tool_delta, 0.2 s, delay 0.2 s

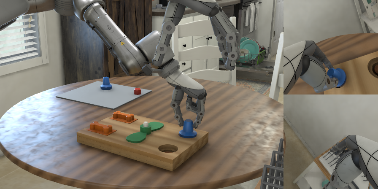R 88 141 658, -1 100 0, 99 1 -15, 104, tips 9 -10 133, 25 112 135, 7 113 135, -11 113 131. L 130 398 1013, -1 100 0, -96 0 29, 12, tips 15 -30 134, 16 -68 136, 7 -48 68, -11 -47 60. Base. Camera 470, 0 30 95, 100 1 0

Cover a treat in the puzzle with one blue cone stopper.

R500500500500500500500t500500500 L500500504500500500488t499486496i502514496m500500500r500500500 B500500500
